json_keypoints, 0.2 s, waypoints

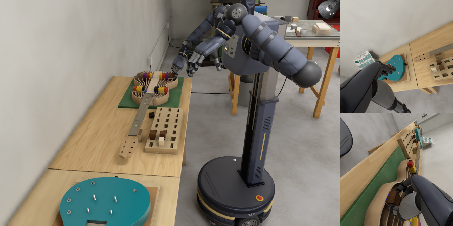R 304 -468 75, 41 -17 -90, 35 94 -1, 15, tips 15 27 124, 16 68 125, 6 45 63, -10 43 56, -22 42 51. L 399 381 463, 0 0 -100, -100 0 0, 96, tips 15 12 123, 21 -106 124, 4 -106 125, -13 -107 122, -28 -104 102. Base. Camera 739 1315 877, -18 -84 -52, -97 23 -3
{"right": {"points": [254.1, -447.6, 182.2, 297.5, -484.1, 75.0, 309.7, -451.6, 74.5], "thumb": [15.3, 26.7, 124.0], "index": [15.9, 67.9, 125.2], "middle": [6.5, 45.0, 62.7], "ring": [-10.3, 42.7, 56.2], "little": [-21.8, 41.7, 51.1]}, "left": {"points": [399.7, 381.1, 582.9, 341.4, 381.2, 463.1, 457.4, 381.0, 462.8], "thumb": [15.0, 12.0, 123.1], "index": [21.1, -105.7, 124.2], "middle": [4.0, -106.2, 125.3], "ring": [-12.5, -106.9, 121.5], "little": [-28.1, -104.4, 102.2]}, "base": [0.0, 0.0, 0.000]}

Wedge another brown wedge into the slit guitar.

{"right": {"points": [253.8, -447.2, 183.5, 300.0, -476.9, 76.3, 307.1, -458.1, 76.0], "thumb": [15.5, 31.8, 122.5], "index": [16.5, 62.0, 123.8], "middle": [6.5, 44.8, 63.1], "ring": [-10.5, 42.6, 56.1], "little": [-21.1, 40.8, 51.7]}, "left": {"points": [399.2, 381.7, 583.2, 340.9, 382.6, 463.3, 456.9, 380.7, 463.0]}, "base": [0.0, -0.1, 0.000]}
